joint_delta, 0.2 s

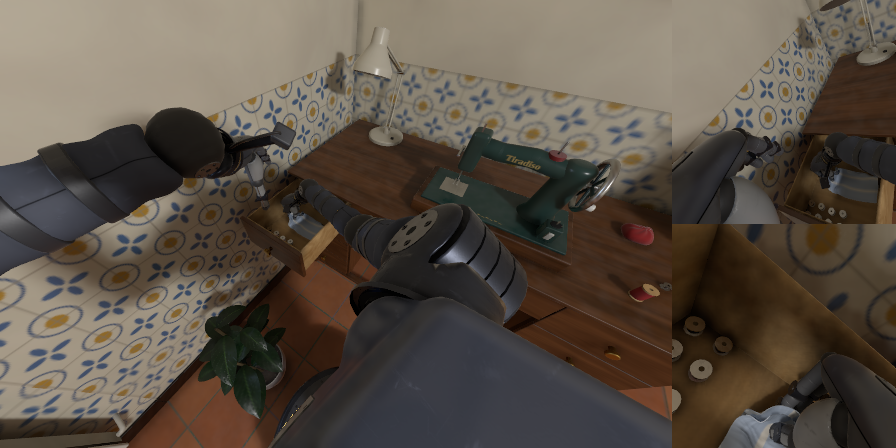R joints 32 29 0 43 43 -45 -30, 620 -486 633, 0 0 -100, 100 0 0, 0, tips 12 37 125, 21 50 126, 4 52 128, -12 48 122, -28 49 109. L joints 101 -9 -87 89 62 -59 65, 431 -283 1048, 6 -22 -97, -68 70 -20, 96, tips 15 12 123, 21 -106 124, 4 -106 125, -13 -107 122, -28 -104 102. Torso joints 641. Camera 95 -64 1349, 37 -53 -76, -82 -58 0

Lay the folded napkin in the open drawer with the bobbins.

R500500500501500500500500t504515495i499494497m500496496r499505500l500506501
